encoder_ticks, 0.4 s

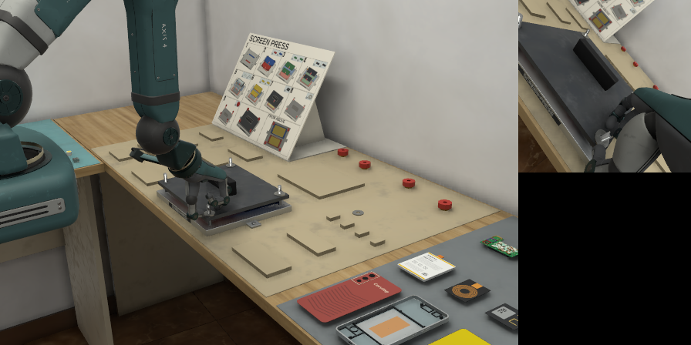R joints -14 42 141 -40 0, 438 108 35, 2 0 -100, 97 24 2, 17, tips 17 25 107, 17 69 108, 6 43 73. Torso joints 689. Base. Camera -68 -924 568, 48 80 -36, 85 -53 -3
1892,2526,3647,1587,2046,17,17,25,107,17,69,108,6,43,73,689,0,0,2048

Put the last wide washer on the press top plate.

1893,2499,3658,1603,2045,18,17,24,107,17,70,108,6,43,74,689,0,0,2048
